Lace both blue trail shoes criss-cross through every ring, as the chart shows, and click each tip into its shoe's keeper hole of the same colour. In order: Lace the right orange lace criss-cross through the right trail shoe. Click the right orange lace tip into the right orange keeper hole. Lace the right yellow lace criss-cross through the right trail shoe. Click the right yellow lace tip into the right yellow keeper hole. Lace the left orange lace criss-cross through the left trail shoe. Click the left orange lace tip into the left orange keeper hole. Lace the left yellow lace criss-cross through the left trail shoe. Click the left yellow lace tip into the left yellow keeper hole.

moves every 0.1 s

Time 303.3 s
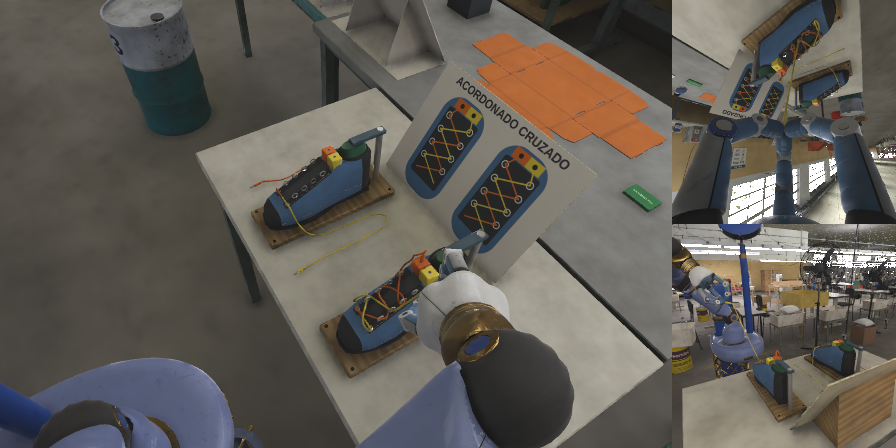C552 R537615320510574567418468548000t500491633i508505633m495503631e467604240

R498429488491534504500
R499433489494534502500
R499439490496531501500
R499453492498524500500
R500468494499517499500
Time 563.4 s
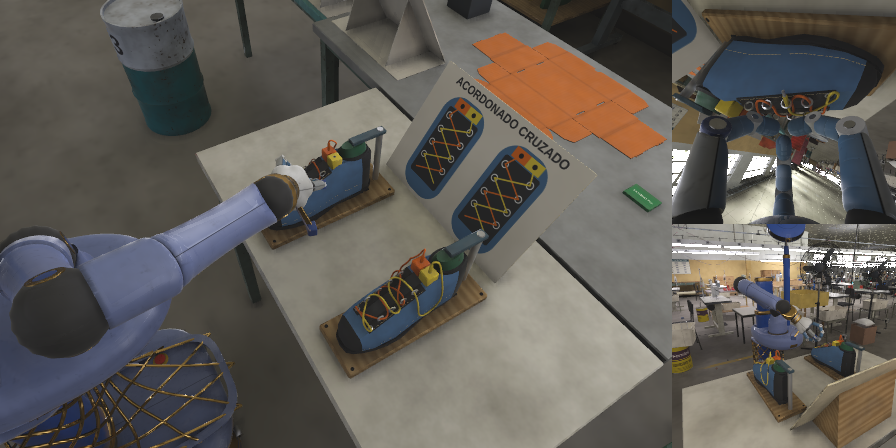C552 R486676417505562578400507501012t500486632i512507632m487507632e431611309

R511506485523468503500e539623467
R512509487525472505500e533623491
R510510491522479505500
R506508494517486504500e514573514
R502504498510492502500
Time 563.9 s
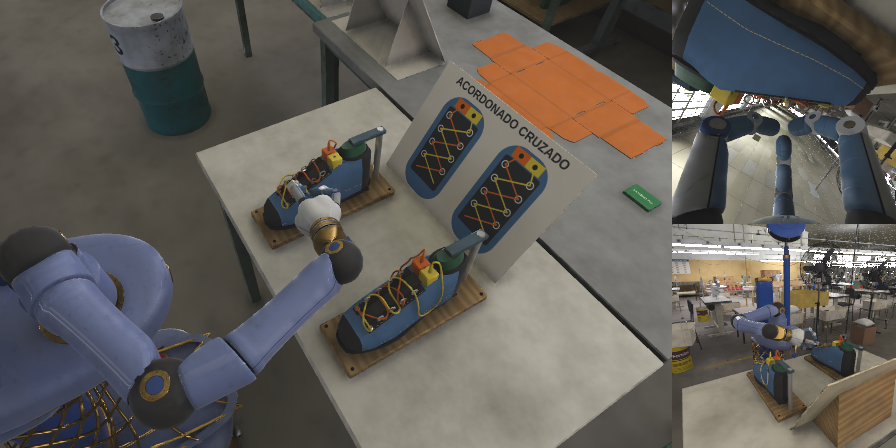C552 R490678412470530590406508466012t500486632i512507632m487507632e445663303

R501503499
hold
hold
R501507507499498500500e506507509
R501513514498496499500e510513516
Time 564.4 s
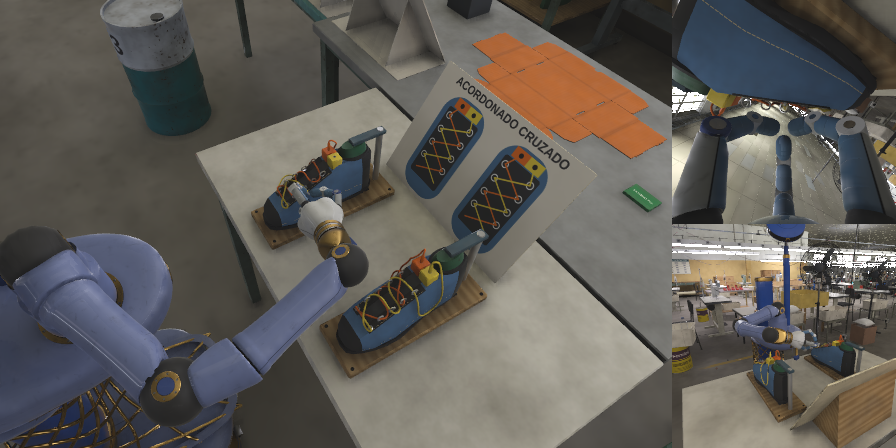C552 R490680413467529590407508463012t500486632i512507632m487507632e446668306

R500514516498495499500e510512517
R498510513498496499500
R497507510
R497504509
R497501505
